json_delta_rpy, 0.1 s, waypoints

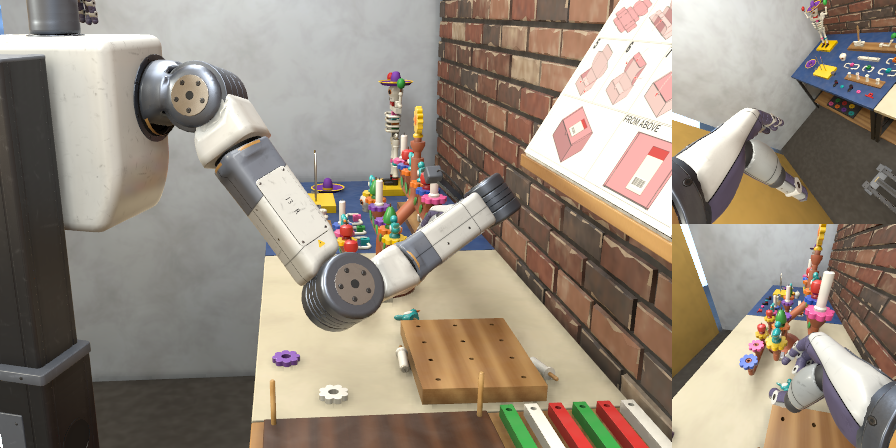R 377 -482 172, 4 59 -80, 97 16 16, 27, tips 15 18 124, 15 75 125, 7 44 74, -10 40 66, -22 39 60. L 548 300 588, 0 0 -100, -100 0 0, 96, tips 15 12 123, 21 -106 124, 4 -106 125, -13 -107 122, -28 -104 102. Base. Camera -920 -696 601, 93 26 -28, 27 -96 -1

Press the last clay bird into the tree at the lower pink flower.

{"right": {"position": {"x": 43.9, "y": -8.5, "z": -70.0}, "rotation": {"roll": -0.1, "pitch": -0.1, "yaw": -0.9}, "thumb": {"thumb_x": 0.0, "thumb_y": -0.3, "thumb_z": 0.0}, "index": {"index_x": 0.0, "index_y": 0.3, "index_z": 0.2}, "middle": {"middle_x": 0.0, "middle_y": 0.0, "middle_z": 0.1}, "ring": {"ring_x": -0.1, "ring_y": 0.0, "ring_z": -0.8}, "little": {"little_x": 0.3, "little_y": -0.1, "little_z": 0.0}}, "left": {"position": {"x": 0.9, "y": -1.0, "z": -0.3}}}
